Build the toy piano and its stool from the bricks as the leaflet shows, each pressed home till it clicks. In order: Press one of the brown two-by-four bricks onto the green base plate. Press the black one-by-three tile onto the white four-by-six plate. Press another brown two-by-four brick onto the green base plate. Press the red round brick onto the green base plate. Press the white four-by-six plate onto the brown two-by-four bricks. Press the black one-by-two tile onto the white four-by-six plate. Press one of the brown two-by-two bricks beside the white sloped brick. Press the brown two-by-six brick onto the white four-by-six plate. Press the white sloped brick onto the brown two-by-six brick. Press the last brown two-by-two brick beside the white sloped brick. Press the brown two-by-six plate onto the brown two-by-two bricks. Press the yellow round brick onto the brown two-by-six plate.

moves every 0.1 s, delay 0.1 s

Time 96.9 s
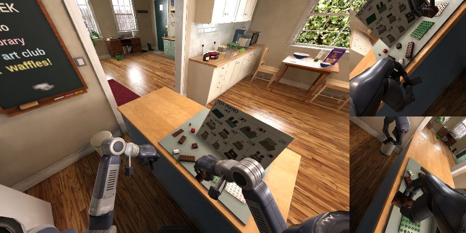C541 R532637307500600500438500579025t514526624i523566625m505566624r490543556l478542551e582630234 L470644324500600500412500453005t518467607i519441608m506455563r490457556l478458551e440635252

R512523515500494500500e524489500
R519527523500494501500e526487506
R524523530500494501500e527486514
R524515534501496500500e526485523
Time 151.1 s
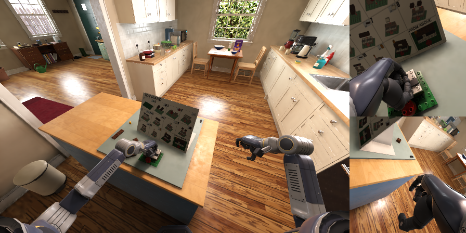C541 R590634335500600500469500595040t515509616i515584617m506544575r490540566l478539559e596623246 L470661349519598494462502408000t518460605i519449607m506457574r490459566l479461560e407620264

L499512499
L499507499
L499502499
L499501499t501498499i501504498r500500499
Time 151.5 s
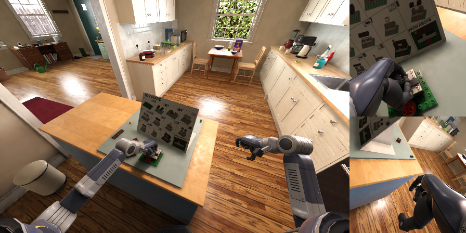C541 R589634335500600500469500595040t515509616i515584617m506544575r490540566l478539559e596623246 L470661348519598493462501408000t518460606i519449608m506456574r490459566l479461560e406620264

Lt502488493i503512492m500500498r500500497l500499498
Lt503480486i504519485m500500497l501500497
Lt504478485i505520484m500500497r500500497l501500497
L499499498t504478484m500500497r500500497l501499497
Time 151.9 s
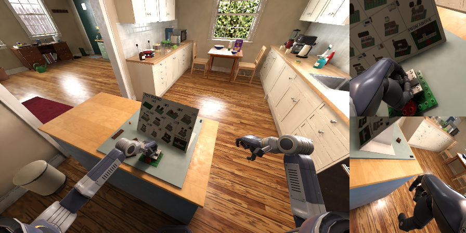C541 R590633334500600500469500595040t515509616i515584617m506544575r490540566l478539559e596623245 L470661348519598493462500408000t518459606i520450607m507456571r490459563l479461557e406620263

L498488498m500500497r500500497l501500497
L494476498m500500497r500500497l500500498
L479474494501499502500m500500497r500500497l500500498e486491495
L463478489501498503500m500500497l500500498e482492484
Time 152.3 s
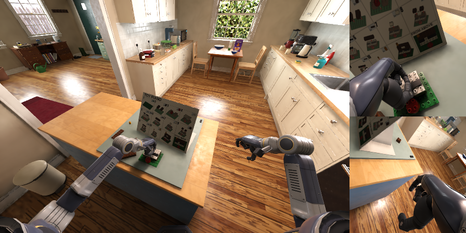C541 R590634334500600500469500595040t515509616i515584617m506544575r490540566l478539559e596623245 L467654347518598493462500408000t518459606i519450607m507456568r490460560l479461554e405618263

L454481486501498504500t503479485i504518485m500500497r500499497l500499498e482493477
L451482485502498504500t502484488i503514489m500500497l500499498e483492475
L451483486502498504500t502489492i503510493m500500497r500499497l500499498e484491475
L451484486501497505500t501494495i502505496m500500497l500499498e486490477
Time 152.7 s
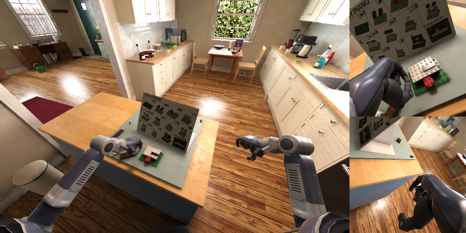C541 R590633334500600500469500595040t515509616i515584617m506544575r490540566l478539559e596622245 L447646342512599496465501406000t518459606i520450607m507456564r490459557l479460552e398615254

R500500499 L451484486501497505500t500499498i501500499m500499497r500499498l500499498e487489478
L451483486501498505500t500500499i500499500m500499499l500499499
L452483486501498504500m500499502r499499501l500500502
L454484486501498504500i499500500m500500504r499500503l501501503
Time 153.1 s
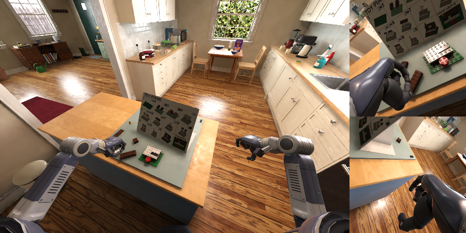C541 R590633334500600500469500595040t515509616i515584617m506544575r490540566l478539559e596622245 L425639336505600499469500405000t518460605i521448607m507455562r490458555l478458550e392611242

L461487489501498504500m500501504r500500504l501501504
L472490492500498503500m500501504r500501503
L485494495e495493496
Lr500500501l500500501e497495498
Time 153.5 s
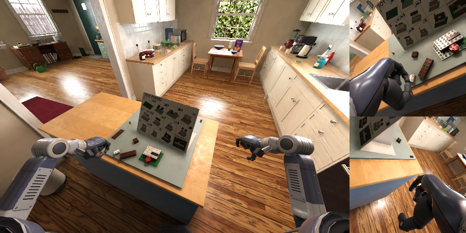C541 R590633334500600500469500595040t515509616i515584617m506544575r490540566l478539559e596622245 L409633332501600500472500404000t518460605i520448607m507456567r490459560l479460554e389607235

Li500501499r500500501
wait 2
Lt500499500
L501500500i500502500
Lt500498500
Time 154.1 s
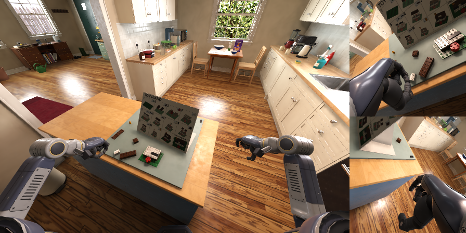C541 R590634334500600500469500595040t515509616i515584617m506544575r490540566l478539559e596623245 L409634332500600500472500404000t518461606i520448607m507456568r490459560l478460555e389606235

hold
hold
hold
B499496503
B495486510
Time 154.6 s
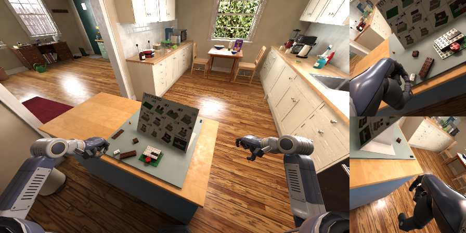C541 R590634334500600500469500595040t515509616i515584617m506544575r490540566l478539559e596623245 L410634332501600500472500404000t517460606i520449608m507456568r490459560l478460555e389606235

B489472521
B485459530
B482451535
B482449537
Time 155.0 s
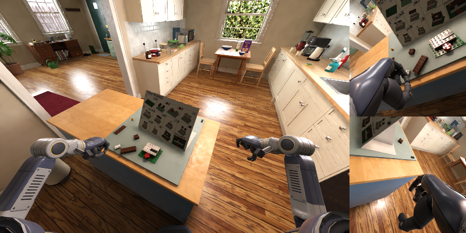C541 R591633334500600500469500595040t515509616i515584617m506544575r490540566l478539559e596623244 L411634332501600500472500404000t517460606i520449608m507456568r490459560l478460555e388606237

B483452536
B486460530
B490472521
B495486511
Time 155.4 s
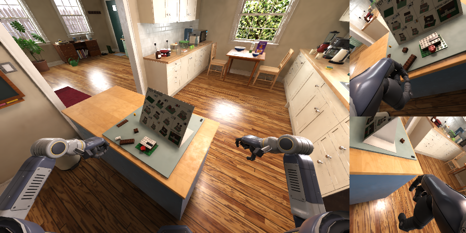C541 R589634335499600500469500595040t515509616i515584617m506544575r490540566l478539559e594623246 L409633333500600500472500404000t517460606i520449608m507456568r490459560l478460555e387606236

B498493508
B499489517
B498478533
B497467548
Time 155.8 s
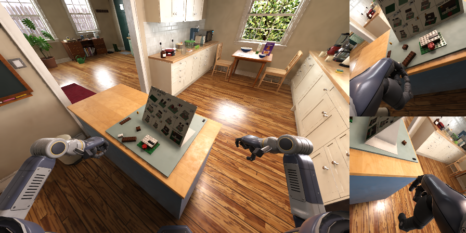C541 R591633334501600500469500595040t515509616i515584617m506544575r490540566l478539559e599623244 L410635332501600499472500404000t517460606i520449608m507456568r490459560l478460555e391606235

B496459558
B496454565
B496451568
B496452568
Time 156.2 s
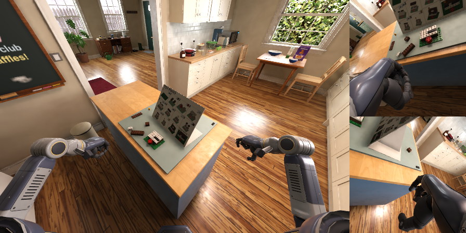C541 R590634335500600500470500595040t515509616i515584617m506544575r490540566l478539559e596623246 L409633333500600500472500404000t517460606i520449608m507456568r490459560l478460555e388606236

Li500502499 B497457563
B497463554
B497471542
B498481527
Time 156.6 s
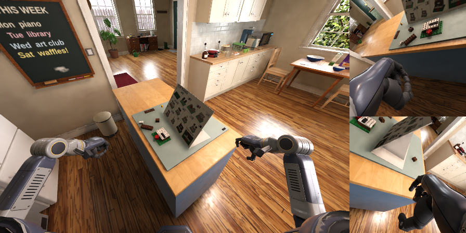C541 R589634334500600500469500595040t515509616i515584617m506544575r490540566l478539559e595623245 L409634332500600500472500404000t517460606i520449608m507456568r490459560l478460555e388606235

B499491512
B501491508
B503480514
B505465525
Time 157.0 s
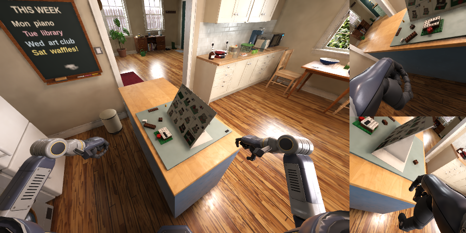C541 R590633334501600500469500595040t515509616i515584617m506544575r490540566l478539559e599623245 L410634333501600500472500404000t517460606i520449608m507456568r490459560l478460555e391606236

B506454532
B507450534
B506453532
B505462526
